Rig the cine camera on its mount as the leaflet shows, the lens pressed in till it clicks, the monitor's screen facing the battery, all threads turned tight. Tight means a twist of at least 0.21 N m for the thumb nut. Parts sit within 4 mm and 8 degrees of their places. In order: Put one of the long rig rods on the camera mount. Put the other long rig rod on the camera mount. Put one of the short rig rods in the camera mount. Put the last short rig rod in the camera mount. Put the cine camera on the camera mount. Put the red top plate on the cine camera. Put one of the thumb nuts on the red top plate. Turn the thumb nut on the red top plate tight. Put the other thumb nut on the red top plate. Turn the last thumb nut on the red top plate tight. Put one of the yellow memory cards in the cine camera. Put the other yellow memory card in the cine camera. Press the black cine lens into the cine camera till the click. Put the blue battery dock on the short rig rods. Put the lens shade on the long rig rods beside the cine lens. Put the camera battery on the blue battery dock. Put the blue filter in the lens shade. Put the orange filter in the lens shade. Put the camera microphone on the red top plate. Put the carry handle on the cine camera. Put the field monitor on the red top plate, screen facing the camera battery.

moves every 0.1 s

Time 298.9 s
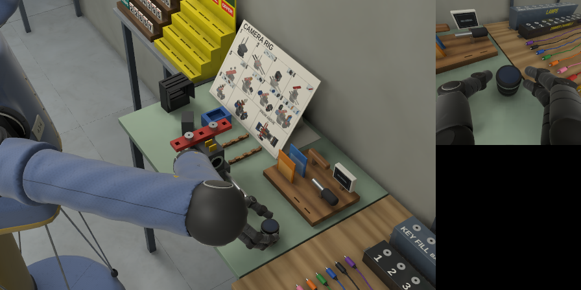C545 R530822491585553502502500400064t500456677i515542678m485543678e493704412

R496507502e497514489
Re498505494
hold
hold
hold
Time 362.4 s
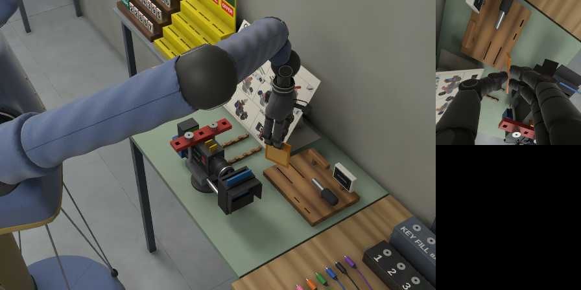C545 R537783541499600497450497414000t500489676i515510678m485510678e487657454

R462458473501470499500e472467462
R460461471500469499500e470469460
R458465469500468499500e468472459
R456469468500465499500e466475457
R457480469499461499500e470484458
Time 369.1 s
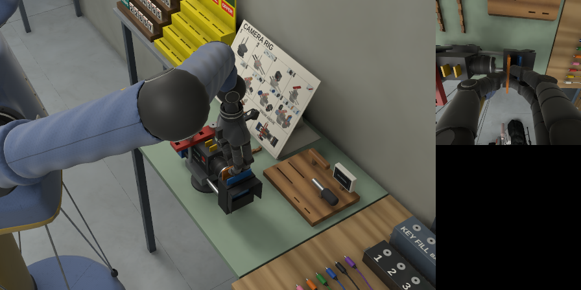C545 R507786519504600497553496415003t500486677i515512678m485512678e476651427

hold
Rt500500499
Rt500500501i500502500m500501500
Rt500500501
Rt500499501i500501500
R499495501
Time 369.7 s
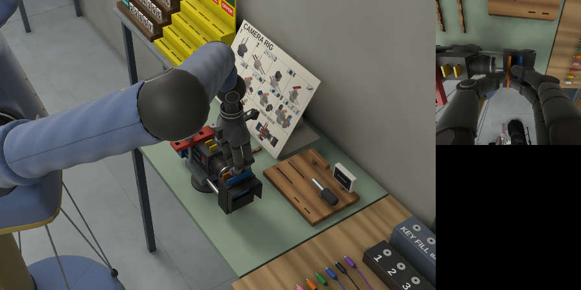C545 R507786519504600497553496415007t500485677i515514678m485514678e476651427

R499488501
R498482501
R498480501
R499485501
R499492501
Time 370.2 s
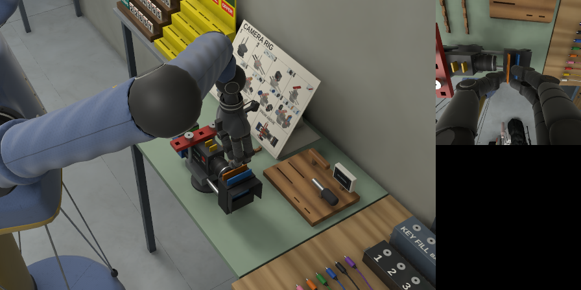C545 R507778519504600498553496415007t500485677i515514678m485514678e473647426

hold
hold
R506495502501509498500t500496500i500504500m500504501
R515493504502519495500t500487500i500512500m500513501e501501500
R531498508503529493500e507506505
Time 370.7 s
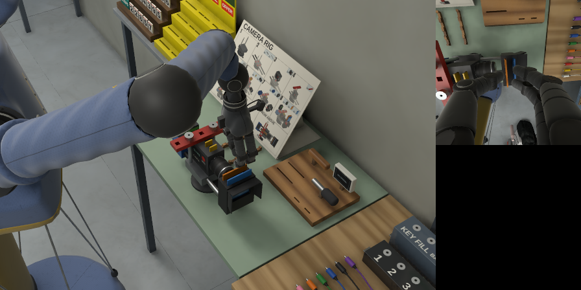C545 R511777520508600498537496407021t500477677i515521678m485521678e473647426

R544507512505536492500e515515511
R553516513506536492500e521523513
R555521513506533492500e523525514
R555523513507531492500e523528515
R553525513507529492500e523530515
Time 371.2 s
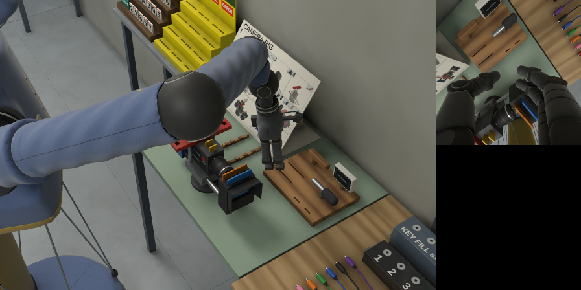C545 R539787526519598500477504403032t500472677i515526678m485527679e483657434

R552527513508528493500e523533515
R551528513508529493500
R550532512510532492500
R546534511511533491500
R534531508511528492500
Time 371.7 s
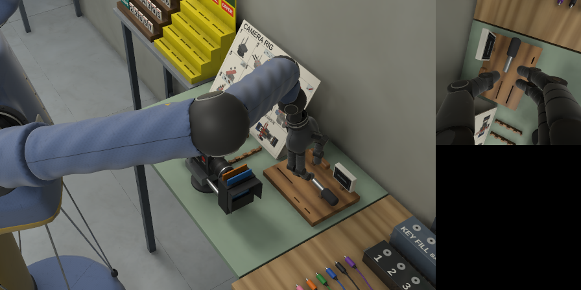C545 R565803532530595501431523431032t500472677i515526678m485527679e494674441

R521525506509522494500
R509514503505513496500
hold
hold
hold
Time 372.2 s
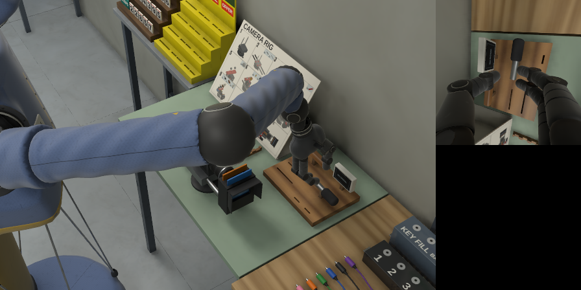C545 R569809533535594502423530444032t500472677i515526678m485527679e497682442

R499508501e502506502
R499518501e504511503
R499523501e506516503
R499522500500501500500e506517501
R498518500e506520499
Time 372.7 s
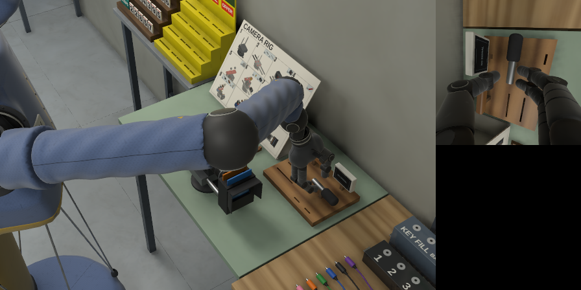C545 R569819532534594502422529444032t500472677i515526678m485527679e499686444

R498513501e505519497
R499506501
hold
R499498501
hold
Rt500505500i500495500m500494500
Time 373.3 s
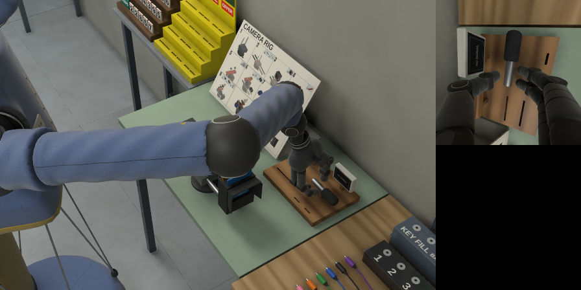C545 R569821533535594502422530445032t500472677i515526678m485526679e500691443

Ri500494500
Rt500506500i500494500m500494500
Rt500505500i500494500m500493500
Rt500505500i500494500m500494500
Rt500505500i500494500m500493500
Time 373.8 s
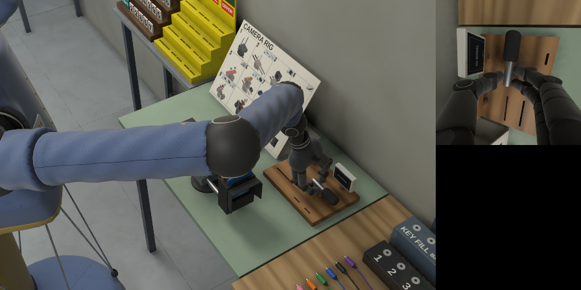C545 R569821533535594502422530445015t500480677i515518679m485517679e500691443

Rt500500499i500499499m500493499
Rt500505498i500495498m500496498
Rt500515494i500489495m500490495
Rt500523490i500482493m500485493
Rt500525488i500480492m500482492
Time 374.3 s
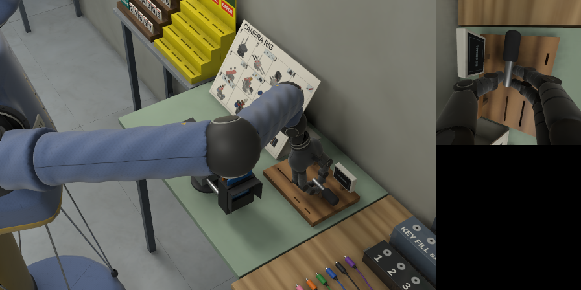C545 R569821533535594502422530445012t500481676i515517678m485515678e500691443

Rt500524489
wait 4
R499497501
hold
hold
R499489500
R497479501
R488469502
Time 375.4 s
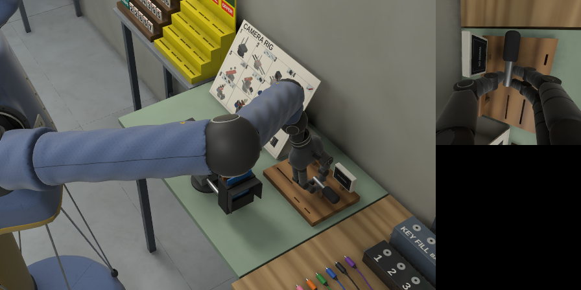C545 R569818532535594502422530445011t500482676i515517678m485515678e499689442

R477465504
R464463506
R455464508499500499500e490475497
R450466509e489473500
R449467510e490475502
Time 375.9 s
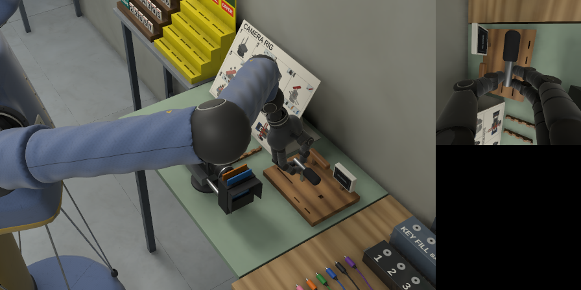C545 R551800536536593502423531444011t500482676i515517678m485515678e494676439

R448469510e490476502
R447470510
R446471509499501501500
R446472509
R446473510e489476511
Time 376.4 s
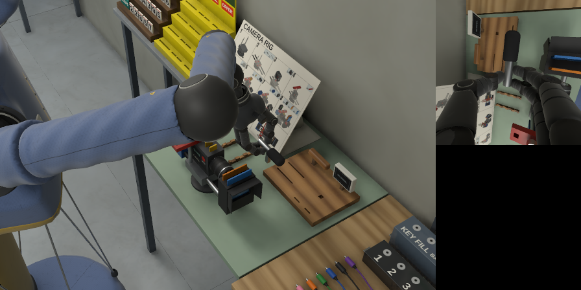C545 R525785540537593501423531445011t500482676i515517678m485515678e488663441

R444474511498500501500
R444475511498500500500
R443477511
R444479510e487476518
R442480510e486475521
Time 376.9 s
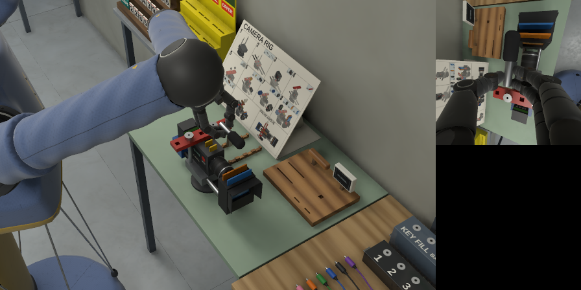C545 R496772545537593500423531445011t500482676i515517678m485515678e481649449

R442483511e485476525
R441487512499500501500e485476529
R440495512e474466537
R444505511498501501500e477471542
R457516508e491489540
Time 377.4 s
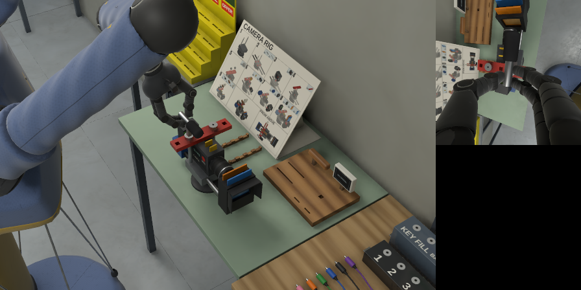C545 R467768551538593499423531445011t500482676i515517678m485515678e470633468

R474523506e506507530
R490518502500500501500
hold
hold
R496498501
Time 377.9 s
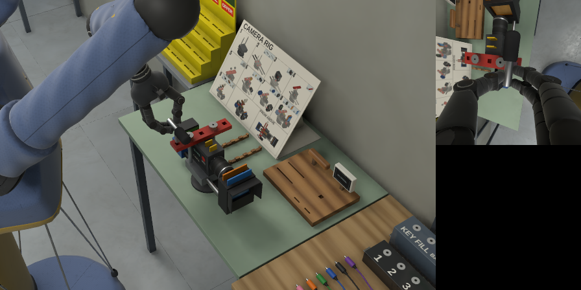C545 R461775552537593498422530445011t500482676i515517678m485515678e472634476

R497499502
R497501503500500498500e496496506
R497503503501501497500e491492512
R497502502e493493509
Re498498502
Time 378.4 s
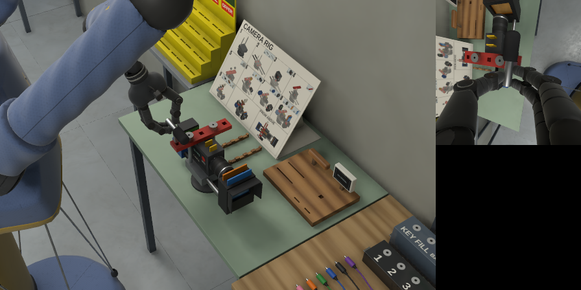C545 R460776552539592499423532446011t500482676i515517678m485515678e469631480

hold
hold
hold
hold
R498499502
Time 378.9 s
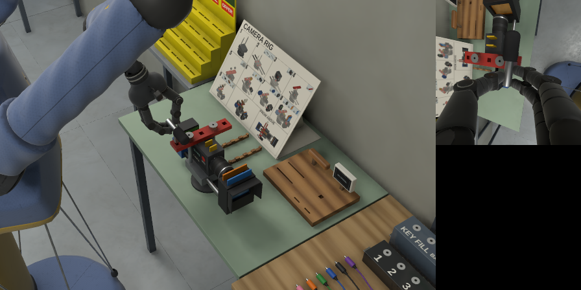C545 R460776552539592499423532446011t500482676i515517678m485515678e469631480

R498500501500500499500
hold
hold
hold
R500502501500500499500
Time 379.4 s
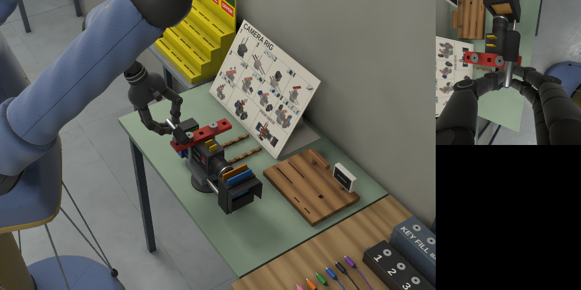C545 R460776552540592499423533446011t500482676i515517678m485515678e469631481

R501505500500500498500
R500506500
R499505501
R499503501
hold
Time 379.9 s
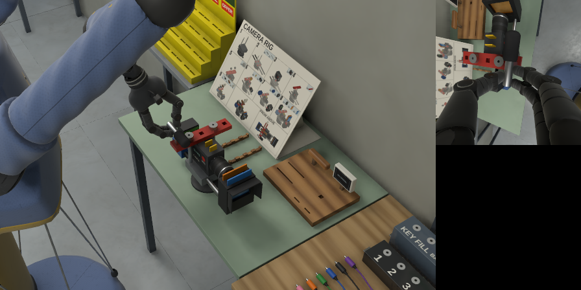C545 R461779552541591499423534446011t500482676i515517678m485515678e470633484

hold
hold
R499501501t500512495i500490496m500490496
R499503501t500500501i500499500m500499500
Rt500499500i500501500m500501500
R498499501t500498500i500503500m500503500
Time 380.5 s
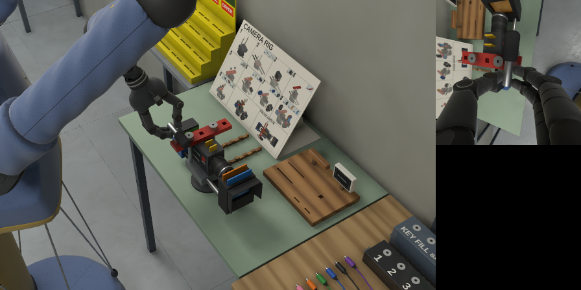C545 R461780552541591499423534446015t500479677i515518678m485516678e470634484

R495493500t500497499i500504500m500504500
R492486500t500493500i500508500m500510500
R490481501t500494500
R491482501t500497500i500504500m500506500
R494489501
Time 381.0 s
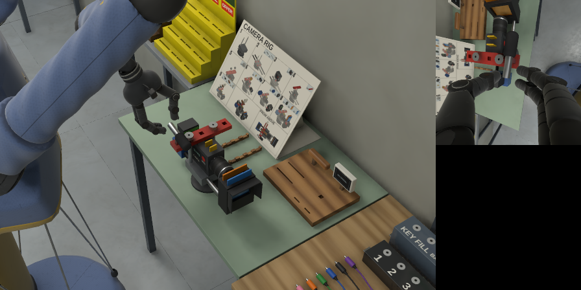C545 R457773552542591499423535446030t500473677i515525678m485526678e466629482

hold
hold
hold
R503487501503507500500t500497500i500503500m500503500e495495486
R509477502506515501500e494492474
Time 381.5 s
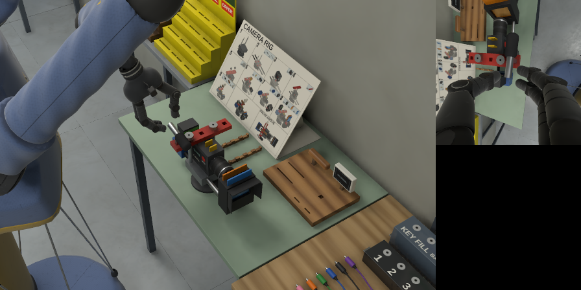C545 R459770552541591499420536452033t500472677i515527678m485527678e465628480

R520476503511526502500e500498468
R530483504514535503500e510508470
R541492505515540504500e516516474
R549498506514542504500e520521478
R555505507513542503500e522525484
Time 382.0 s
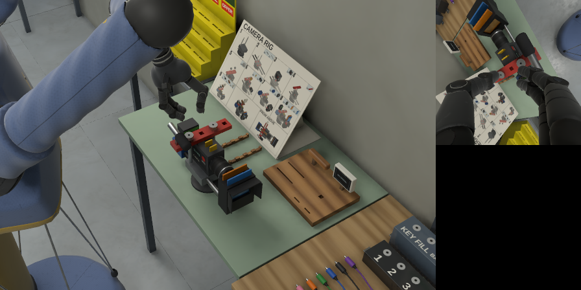C545 R479765554533594496408533520036t500470677i515528678m485529679e469632466

R558509507513540502500e524528488
R558513507511537501500e524529493
R558515507510536501500e524530497
R558518507509535501500e523532501
R558519507509533500500e523532503
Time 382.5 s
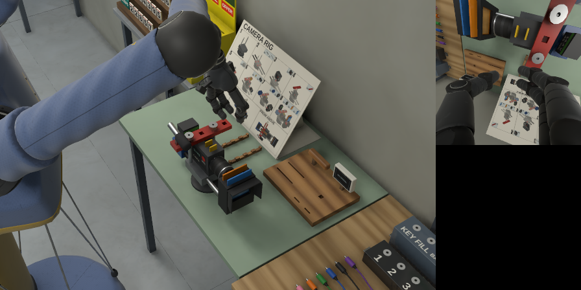C545 R509773557525597493440521577036t500470677i515528678m485529679e481646463

R558521506508533500500e522533506
R557522507507533500500e521533510
R555523507506533499500e521535513
R555524508506533499500e520536515
R554525508506535499500e519537518
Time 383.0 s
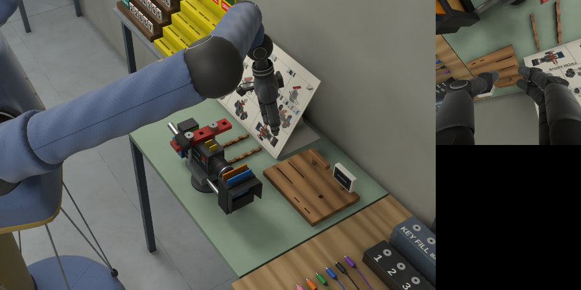C545 R539786560518598491496510599036t500470677i515528678m485529679e492663469

R554527507506536499500e517537522
R553528507505539499500e512530530
R551528507505541499500e511532534
R544526507504542498500e511537532
R538525506504542498500e512542529
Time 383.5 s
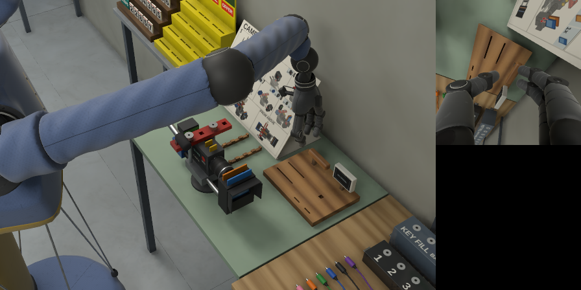C545 R565801562510599488564503577036t500470677i515528678m485529679e498680484

R527522505503535498500e509537524
R518518504502526498500e505525521
R507511503501513498500e502513514
R501502502500504499500
hold
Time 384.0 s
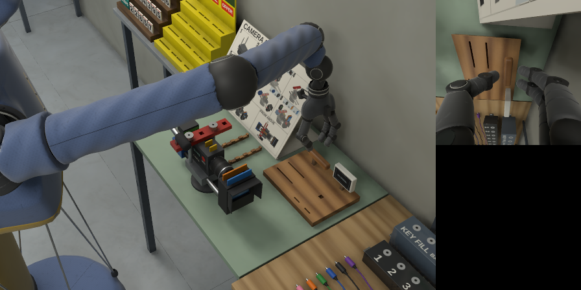C545 R572808563507599488585501553036t500470677i515528678m485529679e500690491

hold
R499508501500500499500
R499517501
R498523500
R499522500500500499500
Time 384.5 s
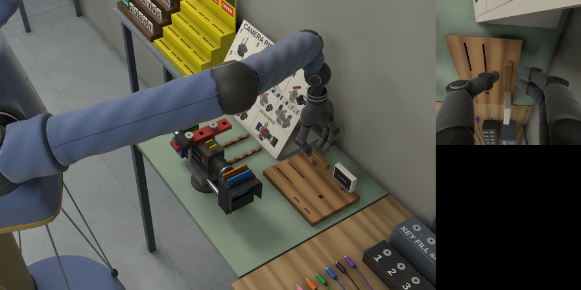C545 R572815562508599487585500553036t500470677i515528678m485529679e501693491

R498518500
R498512500
R498505501
hold
R499499501
hold
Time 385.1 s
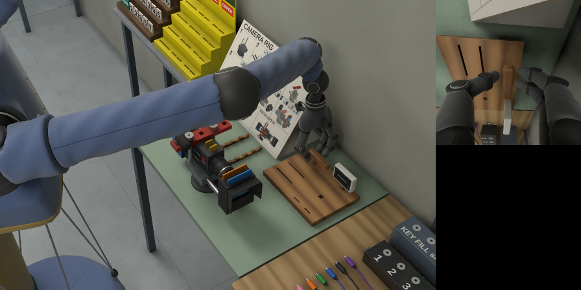C545 R572820562508599488585500553036t500470677i515528678m485529679e502697491

hold
hold
R499498500
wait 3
Rt500505500i500494500m500494500
hold
Rt500505500i500494500m500494500
Rt500505500i500494500m500494500
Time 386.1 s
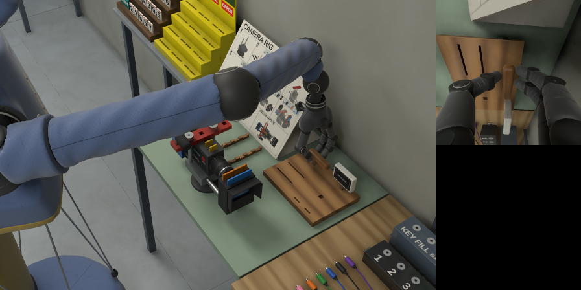C545 R572820562508599488585500553026t500475677i515523678m485523679e503697491

Rt500505500i500494500m500494500
Rt500505500i500494500m500494500
Rt500501500i500499500m500498500
Rt500510496i500492497m500492497
Rt500521491i500484493m500484493
Rt500528486i500478490m500478490
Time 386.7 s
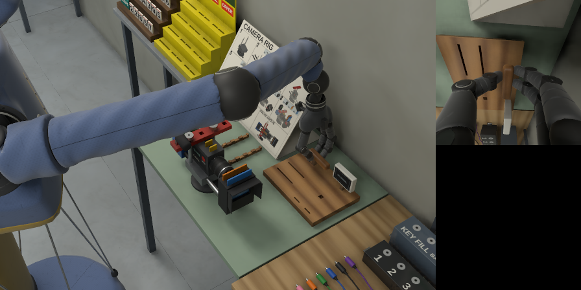C545 R572820562508599488585500553017t500479676i515518678m485518678e503697491

Rt500527487
Ri500478491
Rm500478491
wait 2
R498490500e498495503
R497480500
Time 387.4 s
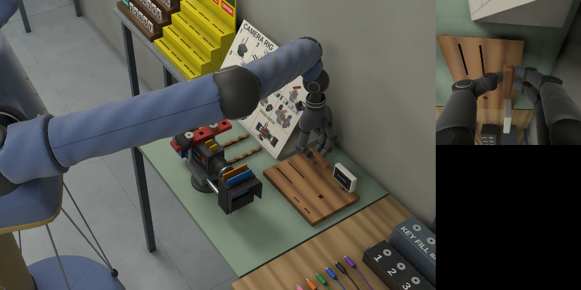C545 R572818562508599488585500553016t500480676i515518678m485518678e502696491

R488468500
R476462499
R463459498499500500500e494472484
R454460498e491467484
R449463499499500500500e486458488
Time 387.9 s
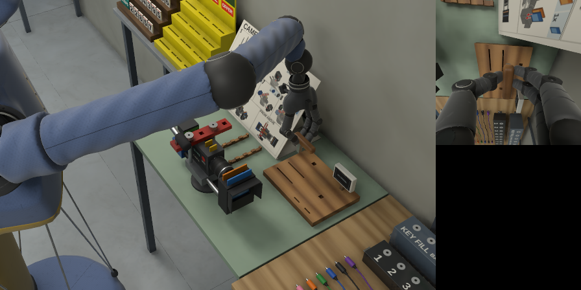C545 R556799561509599487585499553016t500480676i515518678m485518678e499681482

R447464499499500500500e485460489
R446465499e487467488
R446468498499500501500
R446469498
R444470498499500501500e490479489
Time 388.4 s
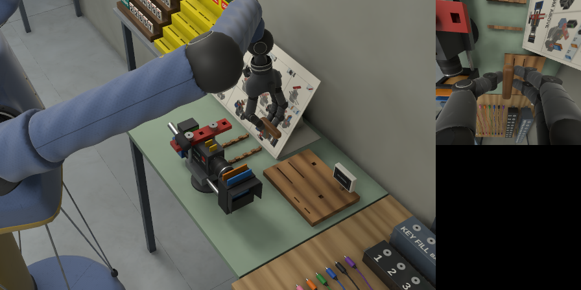C545 R529783560511599487584498554015t500480676i515518678m485518678e492664474

R443471498e489479492
R443472499498500501500e489480494
R442475499e489482495
R441478499e487480497
R441484498499501501500e476465504
